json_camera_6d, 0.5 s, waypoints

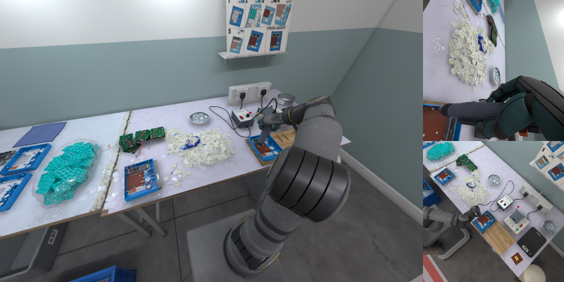R 241 -55 614, 14 32 94, -92 -31 24, 31, tips 13 14 105, 19 58 105, 5 58 105. Base. Head -17 45. Camera 573, 0 -71 -71
{"arm": {"position": [0.241, -0.055, 0.614], "rotation": [-0.367, 0.896, -0.251, -0.920, -0.310, 0.240], "gripper": 0.031, "thumb": [0.013, 0.014, 0.105], "index": [0.019, 0.058, 0.105], "middle": [0.005, 0.058, 0.105]}, "base": [0.000, 0.000, 0.000], "head": [-0.298, 0.787]}

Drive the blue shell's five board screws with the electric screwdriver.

{"arm": {"position": [0.241, -0.055, 0.614], "rotation": [-0.367, 0.895, -0.252, -0.920, -0.310, 0.240], "gripper": 0.016, "thumb": [0.013, 0.030, 0.102], "index": [0.018, 0.050, 0.103], "middle": [0.005, 0.051, 0.103]}, "base": [0.000, 0.000, 0.000], "head": [-0.299, 0.787]}
